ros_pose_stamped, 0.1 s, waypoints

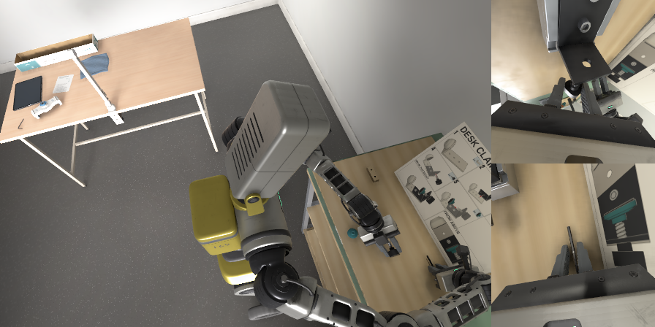R 571 -238 31, -2 44 -90, 100 3 0, 16. L 448 -159 74, 42 -58 -70, 86 2 50, 30. Base. Camera 42 -331 1106, 0 52 -86, 97 -20 -11
right_pose: {position: {x: 0.5714, y: -0.2378, z: 0.0313}, orientation: {x: -0.678, y: -0.700, z: -0.155, w: 0.162}}
right_gripper: {position: 0.0157}
left_pose: {position: {x: 0.4477, y: -0.1593, z: 0.0736}, orientation: {x: 0.698, y: 0.601, z: -0.031, w: 0.389}}
left_gripper: {position: 0.0303}
base: {forward: 0.0000, left: 0.0000, turn_left: 0.000}

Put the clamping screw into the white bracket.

right_pose: {position: {x: 0.5713, y: -0.2377, z: 0.0313}, orientation: {x: -0.678, y: -0.700, z: -0.155, w: 0.162}}
left_pose: {position: {x: 0.4488, y: -0.1431, z: 0.0739}, orientation: {x: 0.702, y: 0.597, z: -0.031, w: 0.388}}
left_gripper: {position: 0.0000}
base: {forward: 0.0002, left: 0.0000, turn_left: 0.001}
